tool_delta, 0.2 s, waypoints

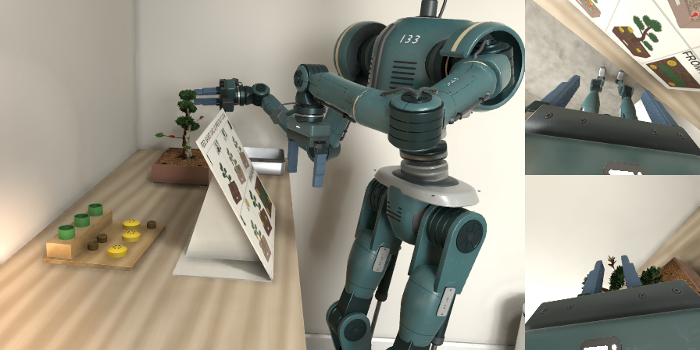R -202 217 1714, -98 7 -17, -6 78 62, 32. L 109 298 1111, 0 100 0, -39 0 92, 110. Base. Camera 1317, 1 26 96, 100 -5 0

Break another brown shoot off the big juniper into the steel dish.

R500500517500500500500 L500500500 B500500500
